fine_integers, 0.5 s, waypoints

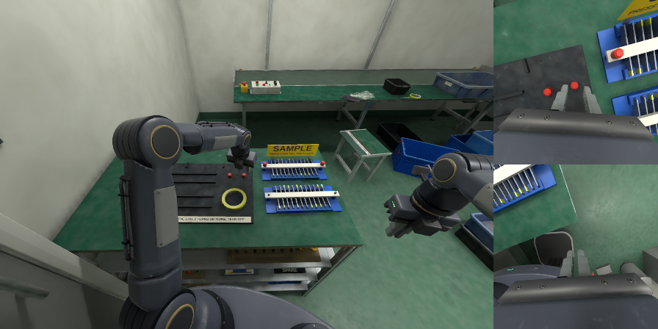R 352 -300 182, 0 0 -100, 0 -100 0, 8. L 587 164 64, 25 -2 -97, -9 -100 0, 30. Base. Camera 52 20 635, 69 17 -70, 24 -97 0
35178,-30013,18157,-31374,-69,-17,766,58668,16363,6391,31047,-1339,3971,2993,0,0,0

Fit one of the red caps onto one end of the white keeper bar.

35169,-30041,18162,-31380,-68,-20,883,58924,16595,2902,31052,-1035,4081,2993,-1,-1,-4
